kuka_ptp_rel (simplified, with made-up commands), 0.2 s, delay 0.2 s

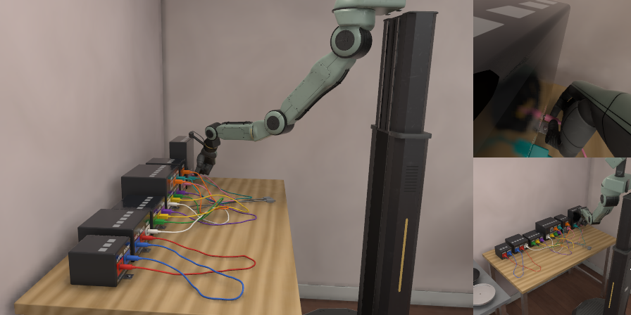R joints 39 37 48 -12 -59 75, 647 -455 33, 41 20 -89, -17 -94 -29, 0, tips 20 44 128, 24 68 131, 8 54 76, -14 52 68. Torso joints 723. Base. Camera 535 1437 525, -4 -98 -20, -100 4 1

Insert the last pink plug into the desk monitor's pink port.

PTP_REL {A1 0.07, A2 1.03, A3 -1.94, A4 0.17, A5 0.81, A6 -1.05}
